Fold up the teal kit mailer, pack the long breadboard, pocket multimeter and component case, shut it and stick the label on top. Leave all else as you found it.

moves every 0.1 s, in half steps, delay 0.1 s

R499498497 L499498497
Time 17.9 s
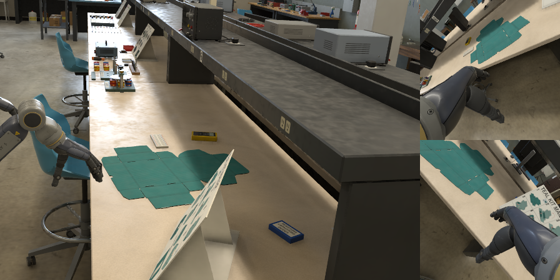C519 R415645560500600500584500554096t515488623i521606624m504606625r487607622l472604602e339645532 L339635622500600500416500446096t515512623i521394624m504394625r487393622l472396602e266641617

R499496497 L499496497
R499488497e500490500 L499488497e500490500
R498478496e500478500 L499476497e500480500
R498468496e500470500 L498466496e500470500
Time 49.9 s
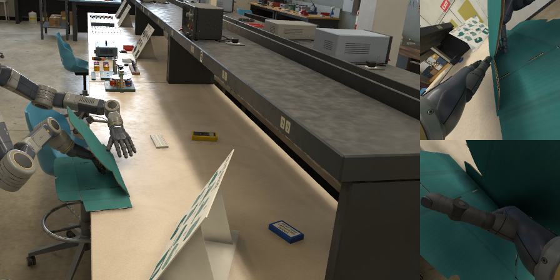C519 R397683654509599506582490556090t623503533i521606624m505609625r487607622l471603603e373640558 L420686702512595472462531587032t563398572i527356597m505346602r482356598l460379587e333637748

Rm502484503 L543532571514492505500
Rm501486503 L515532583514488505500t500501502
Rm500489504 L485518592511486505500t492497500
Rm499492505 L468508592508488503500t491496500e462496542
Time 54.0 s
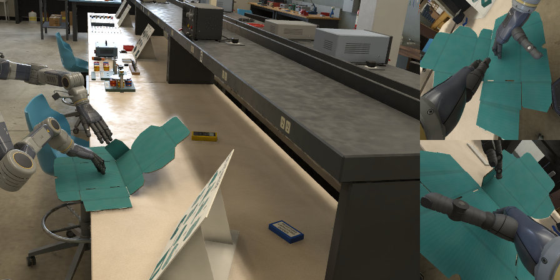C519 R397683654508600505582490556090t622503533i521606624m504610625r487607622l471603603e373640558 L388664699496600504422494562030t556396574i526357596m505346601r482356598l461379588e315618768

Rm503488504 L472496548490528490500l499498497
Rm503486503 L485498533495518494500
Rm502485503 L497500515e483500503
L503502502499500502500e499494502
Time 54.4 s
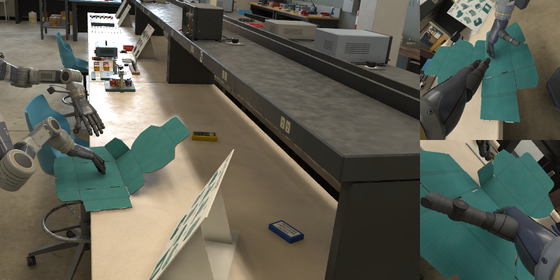C519 R397683654508600505582490556090t622503533i521606624m505609625r487607622l471603603e373640558 L381662709503600498436504577030t556396574i526357596m504347602r482356598l461379588e300623769

Rm501487503
Rm500489504
Rm500491505 L502502501
Rm499493505
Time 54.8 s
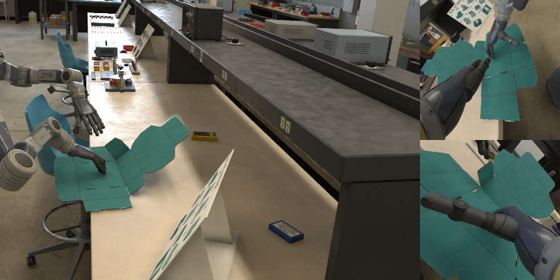C519 R398683654508600505582490556090t622503533i521606624m504608623r487607622l471603603e373640558 L381662709502600497436504577030t556396574i526357596m504347602r482356598l460379588e300622770

hold
Rm501493505 L503502499
Rm502493505
Rm503492505
Rm504491505
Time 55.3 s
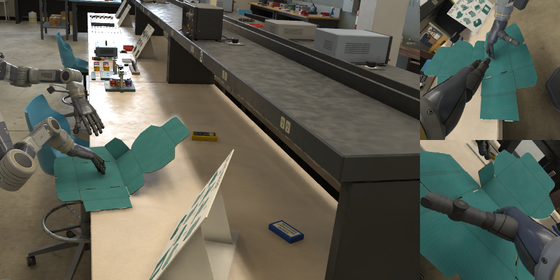C519 R397683654508600505582490556090t622503532i521606624m503610625r487607622l471603603e373640558 L381662709502600497436504577030t556396574i526357596m504347602r482356598l460379588e300623770

R498534496m504490504 L494506501500504500500
R498512496m504488504e525482513 L467516502496512499500
R498492496m503486503 L437526500492520497500
R498482489m501483502 L415532497491524496500
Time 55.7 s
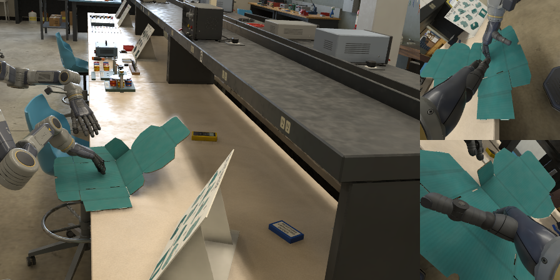C519 R397682654505600503583494556090t622503532i521606624m506609626r487607622l471603603e374639558 L376664709503600495441506580030t556396574i526357596m504347602r482356598l460379588e296624769

R499480470m498489500 L404530495492526494500e408532478
R508486432497498505500m497500498 L407526494492526494500e414520477
R513500417m498509498 L417526494492526497500
R510518444m499510498 L421532487492524497500
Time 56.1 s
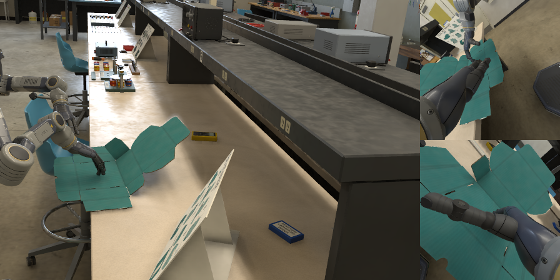C519 R399679644501600500582499557084t622503532i521606624m505596627r487607622l471603603e373633552 L357671708506599488458513590030t556396574i526357596m504347602r482356598l460379588e276632765

R505532479m499508499 L424544477489522498500
R502544497 L429558466485520497500e439524458
R498552499m499506501 L435568457483518496500e448516462
R498550496m500504502 L446576455481514496500e466498482
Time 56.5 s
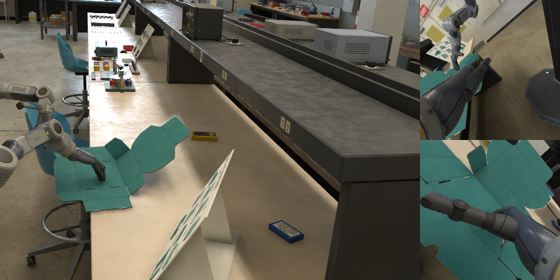C519 R400682640504600503582495558087t622503532i521606624m503602623r487607622l471603603e366632545 L340681701507597478473523594030t556396574i526357596m504347602r482356598l460379588e261637756

R501548496m501499503 L465582456478510497500e489490502
Ri500498501m503494505 L487588459478506497500e514506505
Ri500495502m503493505 L505590457476502496500e530528499
R502542497i499493502m503493505 L520588450476500496500e539552483
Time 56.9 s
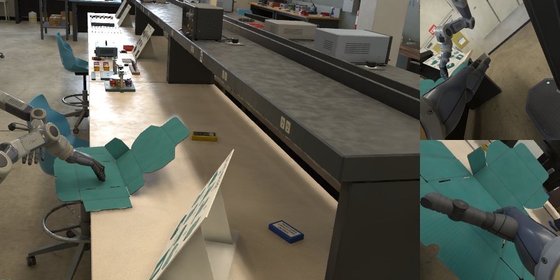C519 R400683640508600505582491557087t622503532i521606624m504602622r487607622l471603603e362635544 L333699690508592462481539590030t556396574i526357596m504347602r482356598l460379588e258637754

Ri499494502m503492505 L532584449476500496500e542570463
Ri498496501 L553574459481500496500
Ri498497501m503492505 L569556474485500497500
Ri498500500 L579524491e560550466
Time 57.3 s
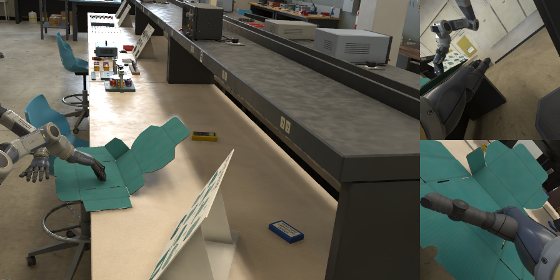C519 R401683640508600505582491557084t622503532i521602625m504600622r487607622l471603603e362635544 L342716680511584447482554582030t556396574i526357596m504347602r482356598l460379588e268651747

Ri498504498 L575492501
Ri497508497m502492505 L544458503503500502500
Ri497511496 L515434506506498502500
Ri499512495m501492505 L502424508513498502500
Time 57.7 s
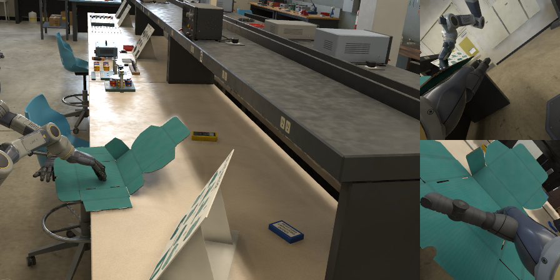C519 R401683640508600505582490557085t622503532i519606624m505599622r487607622l471603603e362635544 L353711680511584446482555582030t556396574i526357596m504347602r482356598l460379588e278657744

Ri502504499m500492505 L499424509521496505500e491448552
Ri502497502m499492505 L498428511527494506500e502438560
Ri502493503 L502428511532492507500
L515426513532490507500
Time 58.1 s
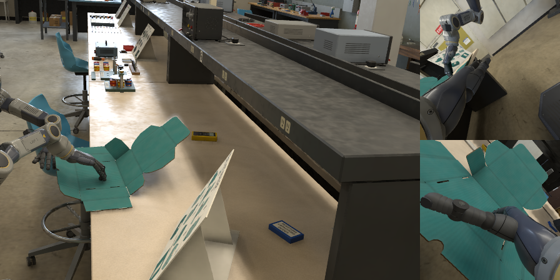C519 R401683640508600505582491557088t622502532i520611622m504599622r487607622l471603603e363635544 L352696683509592463477538589030t556396574i526357596m504347602r482357600l460379588e277647755

L532430517527488506500r500498498l500498498
L546444517521484505500
Rm502492505 L549462514515484503500l498496495
Ri501502499 L533480508l497497495
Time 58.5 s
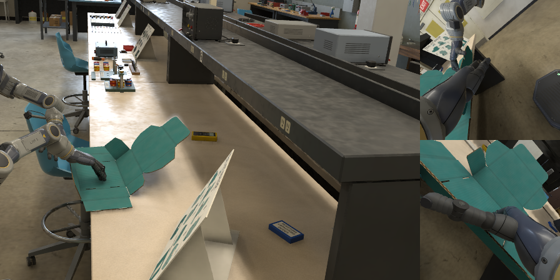C519 R401683640508600505581491557085t622502532i521605624m503599622r487607622l471603603e363635545 L358683687506598482467519592030t556396574i526357596m504347602r482355597l463379589e286633765

Ri501503499m503492505 L517494504502496501500l496497495
Ri501505498
Ri500507497 Ll495496494
Rt494491522i499495501m499499503r500495500l501498502 Ll495496493
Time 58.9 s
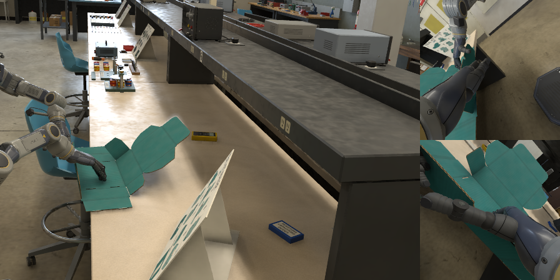C519 R401683640508600505582491557086t622502532i522607624m505599622r487607622l471603603e363635544 L360681688506599484465517592030t556396574i526357596m504347602r482355597l463380589e290631767

Rt476483553i499494502m499499503l501498502 Ll495496493
R496542495t449483572i500494502r500495500 L508502503l495496492
Rt421493566i500495501r500496500l501500500 Ll495496491
Rt414505541i500495501l501498501 Ll495495490
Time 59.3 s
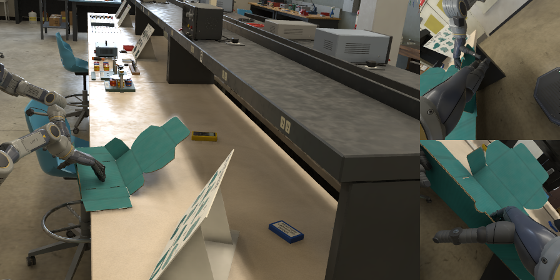C519 R401683640508600505582491557096t589484595i521604625m504600621r488601622l471600604e363635544 L360681688506599484465517592030t556396574i526357596m504347602r482355597l461378587e290631767

Rt441505517 Ll495495490
Ll496495490
Ll497499497
Rt498503501i501498501m500494504l500503499 Ll498500499
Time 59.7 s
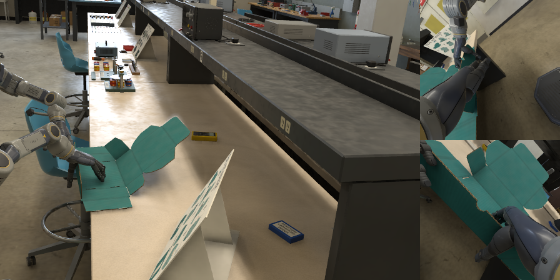C519 R401683640507600505582491557096t516489623i520603625m504600621r488599622l473596607e363635545 L360681688506599484465517592030t556396574i526357596m504347602r482355597l458373577e290631767

Rt499521504i500493502m500490504r500495500l500499500 Ll498500501
Rt500534504i500486504m501487504 Ll498501502
R497540493t501531502 Ll499501502
R497538493t501517500r500498500 Ll499501503
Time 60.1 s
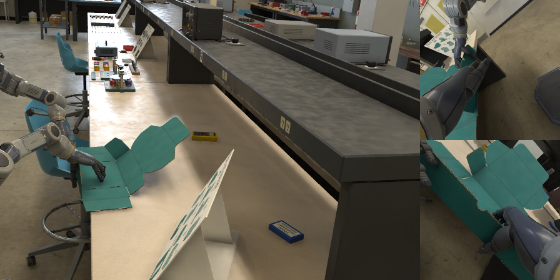C519 R401683640508600505581491557074t515511627i520602625m504598622r488595622l473592608e363635545 L361681688506599484464517592030t556396574i526357596m504347602r482355597l458374579e290631766

R497536493t500505499i500489502m500489503 Ll500501503
Rt500500499i500491502m500490503l499503499
R497534493t499497500i500493502r500499500 Ll501502503
R497534493t499494500i500496502m500493504 Ll501502503
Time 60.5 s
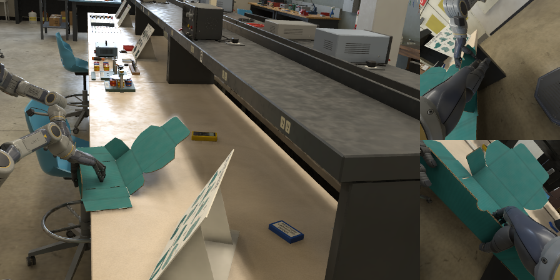C519 R401683641507600505581491557074t516511626i520602625m504597622r488593622l473592608e363635545 L361681688506598484464517592030t556396574i526357596m504347602r482355597l458374581e289632766

Rt499493499i500495501m500492504r500497500l499500500 Ll501502503
Rt500494499i500496501 Ll501502502
Rt500496499 Ll501501502
Rt500496499i501498500
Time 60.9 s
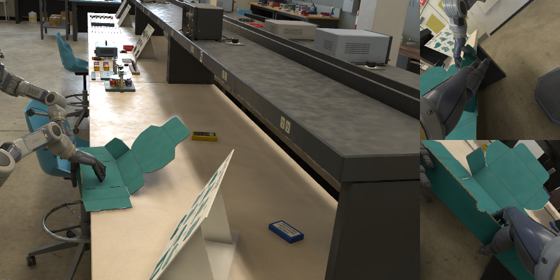C519 R401683641507600505581492557080t515503626i520600626m503597622r488591622l472591609e364634545 L361681688506598484464517592030t556396574i526357596m504347602r482355597l460377585e289632766

Rt500496499i501499500m501494503 L499502504
L492500522502498501500l500500499e479486505
Rt500498500 L485498546503494502500l500499498
Rm500494503 L478496570508490503500l500500499
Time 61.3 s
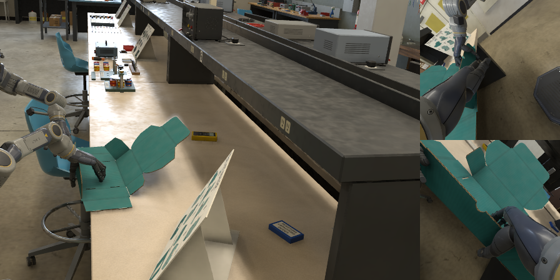C519 R401683641507600504581492557085t515499625i521600626m504597622r488590622l472591609e364634545 L359681692506599485463516591030t556396574i526357596m504347602r482355597l460377585e287630767

Rt500499500 L477494583511488505500l500500501
L485490582513486506500e452460506
L498488569516486509500
L519484547521488512500l500500499
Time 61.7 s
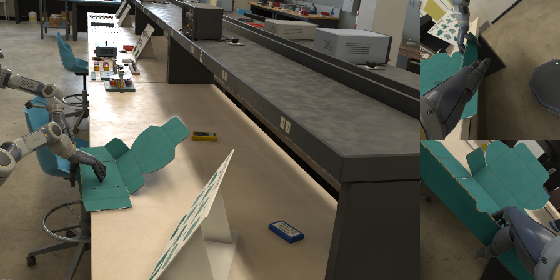C519 R401683641507600504582492557086t515498625i521601626m504597622r488590622l472591609e364634545 L355679709504600493454508588030t556396574i526357596m504347602r482355597l460377585e275624768

Ri501500500 L538480526524490514500l500501500
L554474513527494516500
L561468503531498519500r499500500e624434517
L565466484531500519500r498500500e640430501
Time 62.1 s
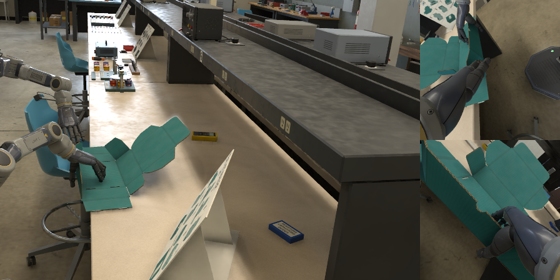C519 R401683641507600504582492557087t515497625i521601626m504597622r488590622l472591609e364634545 L362674716492599512449486585030t556396574i526357596m504347602r484355598l460378585e287613772

Ri500499500 L563466468530502516500e641436483
L558468458530508516500e638446466
L551472455529512515500e626454451
L545478456525518513500m499498498e609462444
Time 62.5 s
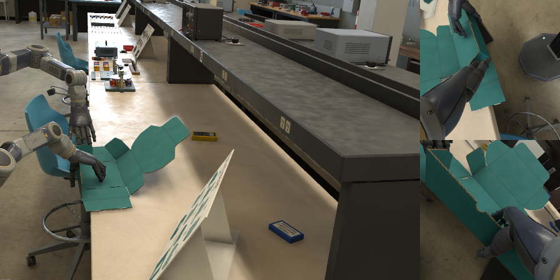C519 R401683641507600504582492557087t515497625i520601626m504597622r488590622l472591609e364634545 L375667710481592535456460580029t556396574i526357596m505349604r482355598l460378585e318599769

L539484454524522511500
L529488440523522509500i500500501
L518490432522520508500
L506494446514514505500i501498498
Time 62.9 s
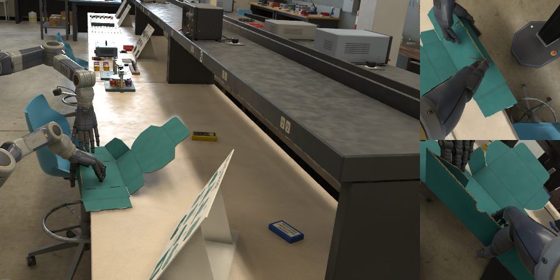C519 R401683641507600504581492557087t515497625i520601626m504597622r488590622l472591609e364634545 L382663700481582554472443577029t556396574i525358599m504346602r482355598l460378585e340592756

L499498470506508502500i502498498
L501500491e506490492
L504494505494500501500i503498497e493494507
L513478523483496496500i503498497e470504533
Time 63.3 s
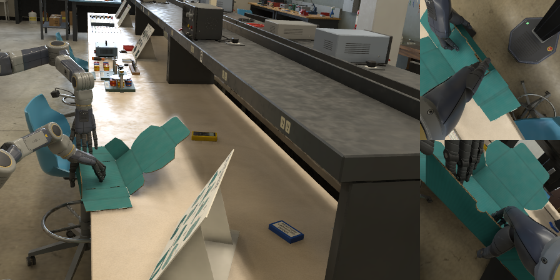C519 R401683641507600504581492557087t515497625i520601626m503597622r488590622l472591609e364634545 L383662695482579559476439575030t556396574i526357598m504346602r482355598l460378585e348590748

L516466537474492492500i502502502e445504555
L498468542470490491500i502498496
L480470540469490488500i501497495
L476474535472492488500i499499499
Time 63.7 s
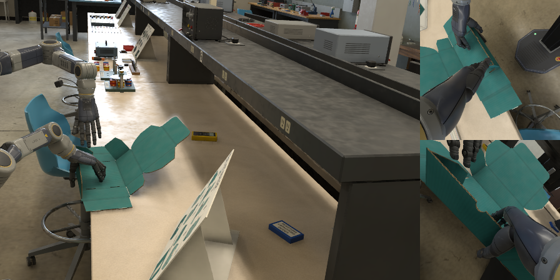C519 R401683641507600504581492557087t515497625i520601626m504597622r488590622l472591609e364634545 L383655702484590541468456584029t556396574i528359600m504346602r482355598l460378585e337591758

L479482527478494492500i499500499
L491492513489496498500
L501498503
Li499500499
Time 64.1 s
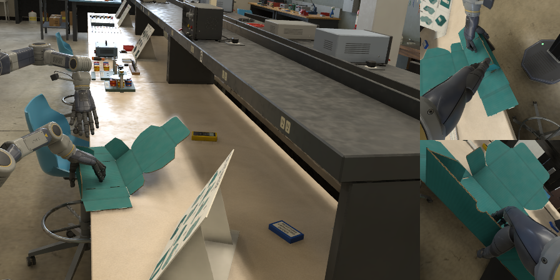C519 R401683641507600504581492557087t515497625i520601626m503597622r488590622l472591609e364634545 L379652706488595528462469587028t556396574i527361602m504346602r482355598l460378585e323596767

L503502499500500500500i500496495
hold
hold
L501500498i500497497m500501500
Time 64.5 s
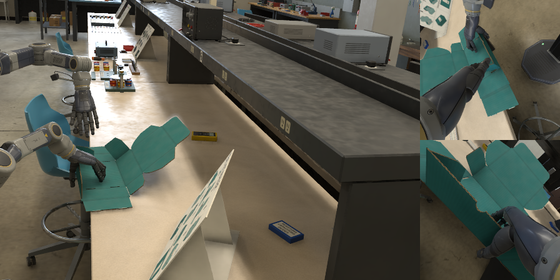C519 R401683641507600504581492557087t515497625i520601626m504597622r488590622l472591609e364634545 L380652706488595528462469587028t556396574i526360601m504346602r482355598l460378585e322596767

Lt513511507i499504504m500504504r500501501
Lt522538524i497516514m500516513r502507507l501501502
Lt510568541i496528521m500528518r503515513l504506508
Lt473588544i496529518m500534518r504529520l508512513
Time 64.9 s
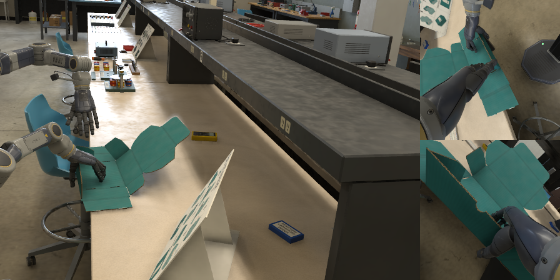C519 R401683641507600504581492557087t515497625i520601626m504597622r488590622l472591609e364634545 L379652706488595528462469587039t573417588i524369610m504356611r483359602l461378586e322596767

Lt441583527m500529510r503523515l510515514
Lt451553510i499510504m500520505r502516508l507510508
Lt470526498r502512504
Lt490509498l501503502
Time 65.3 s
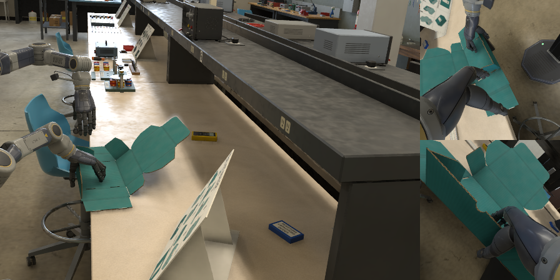C519 R401683641507600504581492557087t515497625i520601626m504597622r488590622l472591609e364634545 L379652706488595528462469587096t523507625i521394624m504392625r487386619l470393600e322596767

Lt494504498
Lt497502499r500502501l501502502
Lt498500500l501502501
L504500498493494500500l501501500
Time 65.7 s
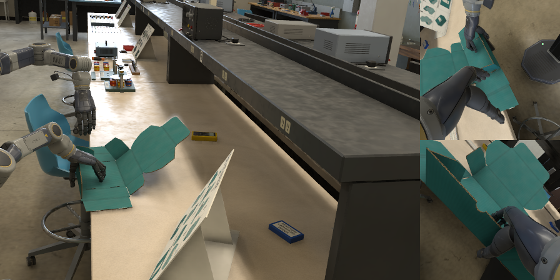C519 R401683641507600504581492557087t515497625i520601626m504597622r488590622l472591609e364634545 L379652706488595528462469587096t516513623i521395624m504394625r488393621l471395602e322596767

L504500498486488500500
L507500497478482500500e472520512
L507500497474476499500
L506500499472474498500
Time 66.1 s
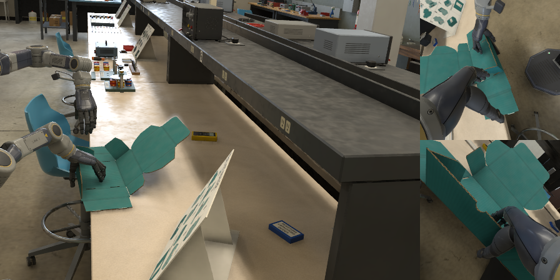C519 R401683641507600504581492557087t515497625i520601626m504597622r488590622l472591609e364634545 L380652705486598515453480586096t515512623i521395624m504394625r488393622l473399604e319599769

L504500498471476497500
L506500499471476497500
L504502501472474498500
L503502502472474498500
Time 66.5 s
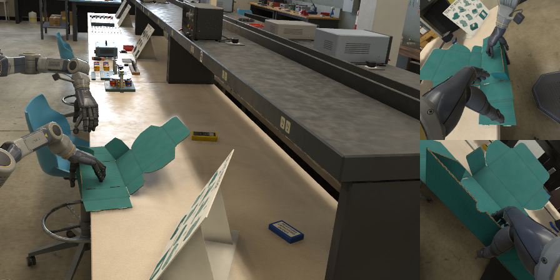C519 R401683641507600504581492557087t515497625i520601626m504597622r488590622l472591609e364634545 L381652704488599490437500577096t515512623i521395624m504394625r488393622l473399604e309608771

L503502502472476498500e451540500
L502504504472476498500
L501506506472476498500
L501506506472476498500
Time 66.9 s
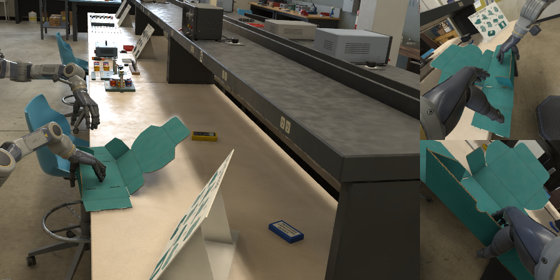C519 R401683641507600504581492557087t515497625i520601626m504597622r488590622l472591609e364634545 L381652704494595468423516562096t515512623i521395624m504394625r488393622l473399604e298617771

L501506506472474498500
L498508506472474498500e445546481
L498508506472476498500e445546477
L497508508471476497500e444550469
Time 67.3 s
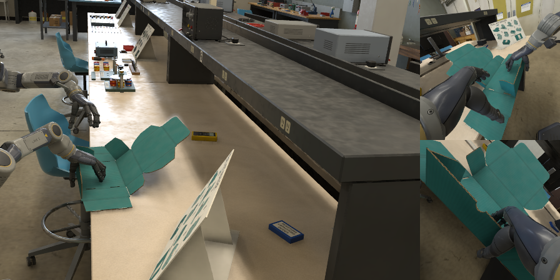C519 R401683641507600504581492557087t515497625i520601626m504597622r488590622l472591609e364634545 L381653705504585448414529541096t515512623i521395624m504394625r488393622l473399604e287628768

L497510508472476498500
L495512507472476498500
L497512505472476498500
L495512507472476498500
